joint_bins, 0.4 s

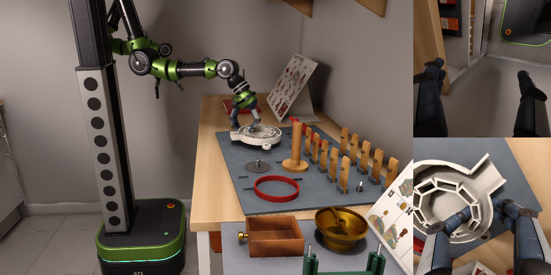R joints 20 7 85 -9 -53 -166, 540 -401 939, -1 0 -100, -86 52 1, 31, tips 0 -24 145, 12 23 146, -12 23 146. L joints -1 -43 129 0 -108 0, 192 219 960, 30 0 -95, -95 0 -30, 126, tips 0 75 145, 12 -74 147, -12 -74 147. Torso joints 816. Base. Camera 394 -1522 1339, 0 93 -36, 100 -1 -4

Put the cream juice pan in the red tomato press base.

90 123 180 105 77 157 32 128 128 128 128 128 128 128 128 128 127 128 128 128 128 129 255 128 128 128 128 128 128 128 128 128 128 128 128 128
